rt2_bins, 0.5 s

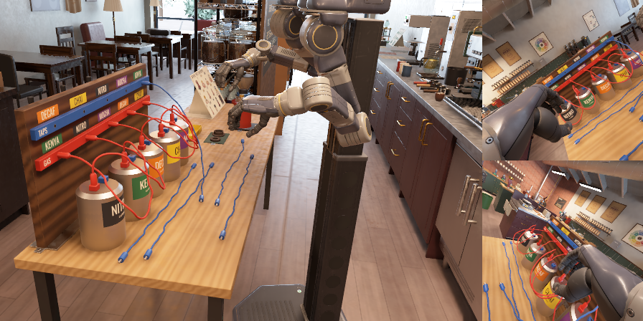R 290 -274 397, 37 30 -88, 78 41 46, 27, tips 15 26 124, 21 67 125, 4 68 126, -13 68 122, -27 70 110. L 286 271 397, 37 -31 -88, -78 41 -47, 27, tips 15 -26 124, 21 -67 125, 4 -68 125, -13 -68 121, -27 -70 109. Base. Camera 423 1329 734, -12 -92 -37, -99 11 4

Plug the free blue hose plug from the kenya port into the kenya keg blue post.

0 128 128 128 128 128 128 184 128 128 128 128 128 128 128 128 128 128 128 128 128 128 128 128 128 128 128 128 128 184 128 128 128 128 128 128 128 128 128 128 128 128 128 128 128 126 160 132
